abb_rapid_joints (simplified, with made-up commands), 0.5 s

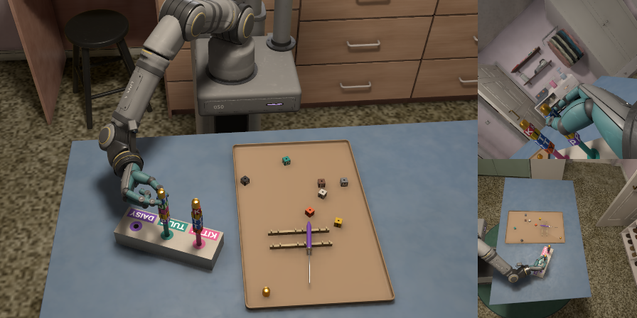R joints 31 52 -7 81 -62 -70 134, 634 -181 999, 53 84 0, 84 -53 -1, 3, tips 13 28 104, 13 49 105, 6 37 53. Torso joints 515. Base. Camera 1371 -81 1852, -70 5 -71, 8 100 0
MoveAbsJ [31.2,52.4,-7.3,81.0,-62.2,-69.5,133.7], v10, fine, tool0;
g_MoveTo 2.6;
Set_thumb [13.1,28.2,103.7];
Set_index [13.4,49.5,105.3];
Set_middle [5.7,37.4,53.2];
Set_torso [514.8];
Set_base [0.0,0.0,0.0];

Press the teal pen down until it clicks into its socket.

MoveAbsJ [31.3,53.1,-7.3,80.7,-62.1,-69.7,133.4], v10, fine, tool0;
g_MoveTo 0.0;
Set_thumb [17.7,60.6,86.0];
Set_index [20.2,16.5,85.1];
Set_middle [5.7,37.5,53.2];
